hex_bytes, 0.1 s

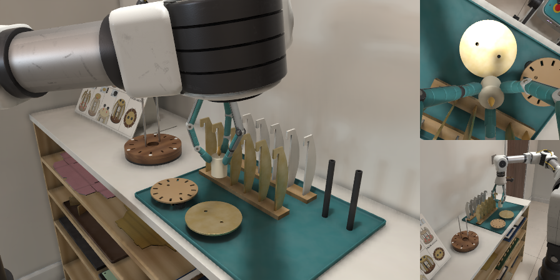R 17 334 699, 1 100 0, -63 1 78, 28, tips 0 -18 199, 18 11 199, -19 11 199. Base. Camera 478, 0 39 92, 100 1 0

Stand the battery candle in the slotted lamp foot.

7CB93A7947F87F77D9EC780080D7F480080080080D7FF800800800800
